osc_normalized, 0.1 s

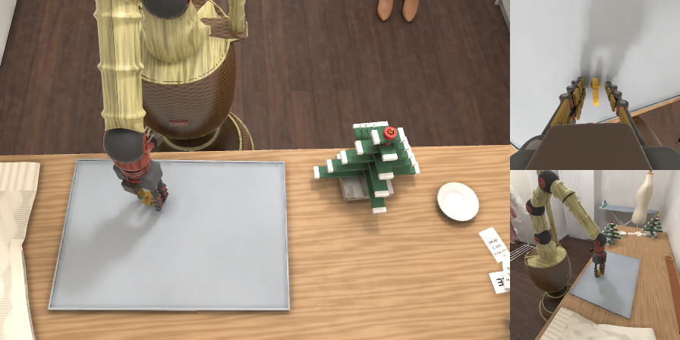R 534 -35 47, 1 0 -100, -39 -92 0, 43. Base. Camera 955 174 1080, -43 5 -90, 3 100 4

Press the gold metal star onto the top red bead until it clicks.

[0.000, 0.000, -0.002, 0.000, 0.000, 0.000, 0.95, 0.000, 0.000, 0.000]
